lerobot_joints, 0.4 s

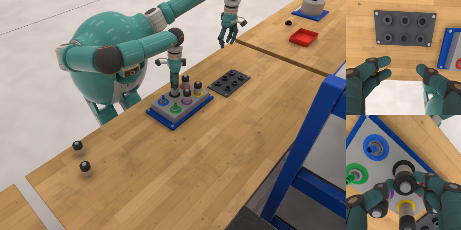R joints 133 34 -84 102 113 -81 -43, 376 70 971, -4 2 -100, -73 68 4, 25, tips 0 -21 144, 12 22 146, -12 21 146. L joints 132 101 -85 108 -67 104 -52, 419 374 1071, -1 0 -100, 3 -100 0, 40, tips 0 29 145, 12 -28 147, -12 -27 146. Torso joints 407. Base. Camera 1052 -603 1700, -52 50 -70, 71 71 -2
{"right_j1.pos": 132.9, "right_j2.pos": 34.3, "right_j3.pos": -83.5, "right_j4.pos": 102.1, "right_j5.pos": 112.6, "right_j6.pos": -80.6, "right_j7.pos": -42.7, "right_grip.pos": 20, "right_thumb_x.pos": 0.0, "right_thumb_y.pos": -20.5, "right_thumb_z.pos": 144.1, "right_index_x.pos": 11.5, "right_index_y.pos": 22.2, "right_index_z.pos": 146.4, "right_middle_x.pos": -11.5, "right_middle_y.pos": 21.4, "right_middle_z.pos": 146.2, "left_j1.pos": 131.5, "left_j2.pos": 101.1, "left_j3.pos": -84.7, "left_j4.pos": 107.6, "left_j5.pos": -66.5, "left_j6.pos": 103.7, "left_j7.pos": -51.7, "left_grip.pos": 31, "left_thumb_x.pos": 0.0, "left_thumb_y.pos": 29.2, "left_thumb_z.pos": 145.2, "left_index_x.pos": 11.5, "left_index_y.pos": -27.9, "left_index_z.pos": 146.5, "left_middle_x.pos": -11.5, "left_middle_y.pos": -27.1, "left_middle_z.pos": 146.2, "t1.pos": 407.2, "forward.pos": 0.0, "left.pos": 0.0, "turn_left.pos": 0.0}

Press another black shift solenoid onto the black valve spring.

{"right_j1.pos": 131.5, "right_j2.pos": 33.8, "right_j3.pos": -84.3, "right_j4.pos": 102.6, "right_j5.pos": 111.0, "right_j6.pos": -79.5, "right_j7.pos": -42.2, "right_grip.pos": 9, "right_thumb_x.pos": 0.0, "right_thumb_y.pos": 14.5, "right_thumb_z.pos": 125.1, "right_index_x.pos": 11.5, "right_index_y.pos": -10.0, "right_index_z.pos": 131.4, "right_middle_x.pos": -11.5, "right_middle_y.pos": -9.0, "right_middle_z.pos": 132.3, "left_j1.pos": 131.5, "left_j2.pos": 101.0, "left_j3.pos": -84.7, "left_j4.pos": 107.5, "left_j5.pos": -66.6, "left_j6.pos": 103.7, "left_j7.pos": -51.8, "left_grip.pos": 32, "left_thumb_x.pos": 0.0, "left_thumb_y.pos": 28.9, "left_thumb_z.pos": 144.7, "left_index_x.pos": 11.5, "left_index_y.pos": -28.3, "left_index_z.pos": 146.6, "left_middle_x.pos": -11.5, "left_middle_y.pos": -27.5, "left_middle_z.pos": 146.2, "t1.pos": 407.2, "forward.pos": -0.1, "left.pos": 0.2, "turn_left.pos": 0.0}
